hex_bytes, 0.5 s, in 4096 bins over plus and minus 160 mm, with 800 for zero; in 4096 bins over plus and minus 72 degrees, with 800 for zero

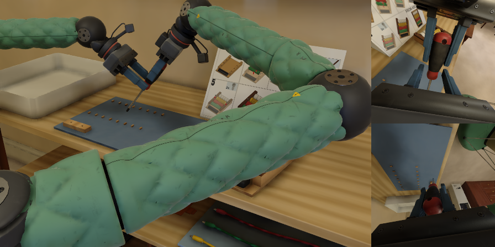R -89 379 1092, -57 81 14, -24 0 -97, 33. L -113 407 1098, 74 65 -19, -24 0 -97, 46. Base. Camera 611, 0 44 90, 100 0 0

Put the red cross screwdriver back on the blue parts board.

7FB7F97FE8008008007E18007FA804800800800FF9800800800
